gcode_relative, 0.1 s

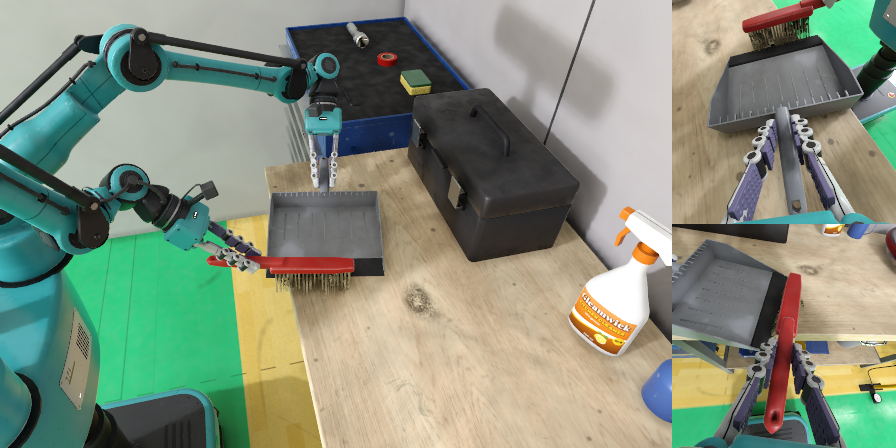R 466 32 75, 71 -16 -69, -21 -98 0, 21. L 661 258 58, -14 -66 -74, -98 21 0, 21. Camera 483 -621 758, 17 71 -68, 97 -23 0

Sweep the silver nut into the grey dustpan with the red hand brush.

T1 G91 G1 X3.3 Y15.3 Z1.6 A0.0 B0.0 C0.0 S0.0
T2 G91 G1 X0.0 Y0.0 Z0.0 A0.0 B0.0 C0.0 S0.0
